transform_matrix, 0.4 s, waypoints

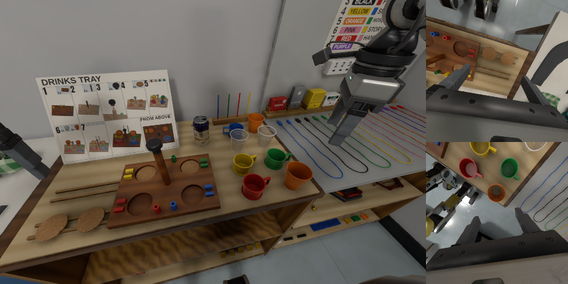R 330 -345 243, 0 1 -100, 75 -66 -1, 76. L 346 298 232, 0 0 -100, -4 100 0, 110. Base. Head -13 41. Camera 122 -18 445, 73 -16 -66, -22 -98 0
right matrix: 0.658 0.753 -0.003 0.330 0.753 -0.658 0.006 -0.345 0.002 -0.006 -1.000 0.243; gripper: 0.076
left matrix: -0.999 -0.045 0.001 0.346 -0.045 0.999 -0.001 0.298 -0.001 -0.001 -1.000 0.232; gripper: 0.110
base: 0.000 0.000 0.000
head: -0.221 0.721

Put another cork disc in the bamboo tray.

right matrix: 0.209 0.978 -0.006 0.334 0.978 -0.209 0.003 -0.334 0.002 -0.006 -1.000 0.243
left matrix: -0.879 -0.477 0.000 0.353 -0.477 0.879 0.001 0.283 0.000 0.001 -1.000 0.161; gripper: 0.084
